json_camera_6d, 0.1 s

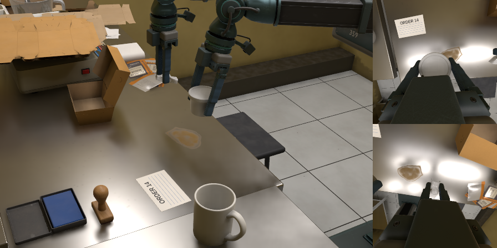R -63 -128 1284, -4 85 53, -53 -47 71, 21. L 34 -51 1152, -26 87 41, -45 -49 75, 72. Camera 1595, 3 -85 -53
{"right": {"position": [-0.063, -0.128, 1.284], "rotation": [-0.845, 0.256, -0.470, -0.534, -0.466, 0.706], "gripper": 0.021}, "left": {"position": [0.034, -0.051, 1.152], "rotation": [-0.852, -0.010, -0.524, -0.453, -0.488, 0.746], "gripper": 0.072}}

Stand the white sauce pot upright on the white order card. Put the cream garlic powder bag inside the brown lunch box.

{"right": {"position": [-0.080, -0.121, 1.272], "rotation": [-0.902, 0.200, -0.383, -0.430, -0.492, 0.757], "gripper": 0.020}, "left": {"position": [0.027, -0.045, 1.142], "rotation": [-0.852, -0.010, -0.523, -0.453, -0.488, 0.746], "gripper": 0.067}}
